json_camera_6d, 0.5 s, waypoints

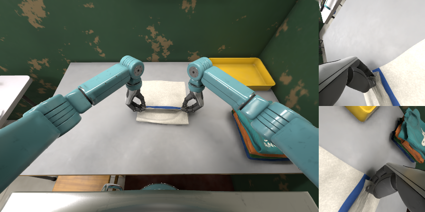R 119 10 666, -57 50 65, 80 53 29, 0, tips 17 42 123, 20 55 124, 5 45 123. L -76 2 674, 56 50 65, 80 -52 -29, 0, tips 11 -45 122, 18 -54 125, 3 -52 124. Base. Head 0 56. Camera 594, 0 -56 -83
{"right": {"position": [0.119, 0.010, 0.666], "rotation": [0.196, -0.684, 0.703, 0.799, 0.527, 0.290], "gripper": 0.000, "thumb": [0.017, 0.042, 0.123], "index": [0.020, 0.055, 0.124], "middle": [0.005, 0.045, 0.123]}, "left": {"position": [-0.076, 0.002, 0.674], "rotation": [-0.199, -0.686, 0.699, 0.802, -0.525, -0.287], "gripper": 0.000, "thumb": [0.011, -0.045, 0.122], "index": [0.018, -0.054, 0.125], "middle": [0.003, -0.052, 0.124]}, "base": [0.000, 0.000, 0.000], "head": [0.000, 0.980]}

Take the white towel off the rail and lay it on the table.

{"right": {"position": [0.119, 0.007, 0.669], "rotation": [0.202, -0.684, 0.701, 0.800, 0.528, 0.285], "gripper": 0.000, "thumb": [0.019, 0.065, 0.112], "index": [0.020, 0.040, 0.118], "middle": [0.005, 0.040, 0.120]}, "left": {"position": [-0.077, -0.004, 0.678], "rotation": [-0.201, -0.687, 0.699, 0.802, -0.525, -0.285], "gripper": 0.000, "thumb": [0.018, -0.065, 0.113], "index": [0.020, -0.037, 0.117], "middle": [0.005, -0.046, 0.121]}, "base": [0.000, 0.000, 0.000], "head": [0.001, 0.978]}
